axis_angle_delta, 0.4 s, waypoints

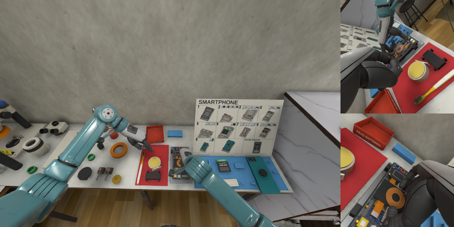R 417 -42 23, 1 15 -99, 100 1 1, 27, tips 15 18 107, 16 76 107, 6 43 74. L 450 154 111, 0 0 -100, 6 100 0, 0, tips 33 -78 95, 28 -106 124, 5 -40 64. Base. Camera 129 2 646, 72 2 -70, 3 -100 0

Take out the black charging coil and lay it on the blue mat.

right position: 0.0 0.0 -0.1; rotation: 1.00 0.00 -0.09 0.1; gripper: 0.9; thumb: 0.2 1.4 -0.3; index: 0.2 -1.6 -0.5; middle: 0.0 0.0 -0.3
left position: 0.0 0.0 0.0; thumb: 0.0 0.0 0.0; index: 0.0 -0.4 -0.3; middle: 0.0 0.0 0.0
base: 0.0 0.0 0.0
